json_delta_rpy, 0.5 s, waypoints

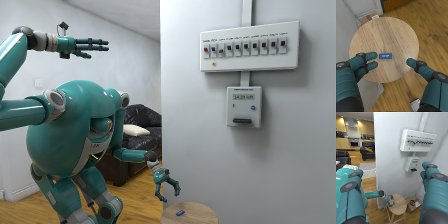R 256 -138 1245, 38 92 -7, 92 -37 16, 126, tips 0 -75 146, 12 74 147, -12 74 147. L 456 141 538, 61 -20 -77, -43 -90 -11, 61, tips 0 40 138, 12 -38 139, -12 -38 139. Camera 867 -814 1104, -40 91 -12, 91 41 -1

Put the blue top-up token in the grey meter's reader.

{"right": {"position": {"x": -1.3, "y": -0.4, "z": -5.5}, "rotation": {"roll": -0.3, "pitch": -0.6, "yaw": 0.0}}, "left": {"position": {"x": 1.3, "y": 0.6, "z": -4.1}, "rotation": {"roll": 0.3, "pitch": -0.2, "yaw": 0.1}, "thumb": {"thumb_x": 0.0, "thumb_y": -0.5, "thumb_z": 0.2}, "index": {"index_x": 0.0, "index_y": 0.3, "index_z": 0.2}, "middle": {"middle_x": 0.0, "middle_y": 0.3, "middle_z": 0.2}}}
